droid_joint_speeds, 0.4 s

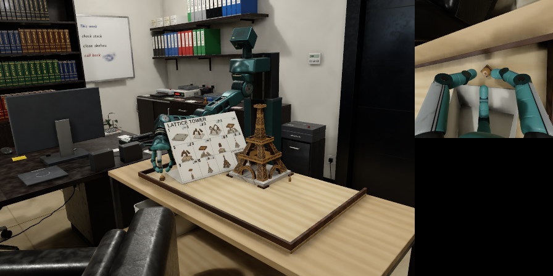R joints 3 63 39 44 -64 127, 754 71 64, 19 22 -96, -68 -67 -29, 33, tips 0 -25 152, 21 12 153, -21 12 152. Torso joints 497. Base. Camera 1550 1257 594, -66 -71 -26, -73 69 -4

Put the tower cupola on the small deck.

[0.00, 0.00, -0.03, 0.01, 0.02, -0.03, 0.78, 0.000, 0.000, 0.000, 0.000, 0.000, 0.000, 0.000, 0.000, 0.000, 0.000, 0.000, 0.000, 0.000]
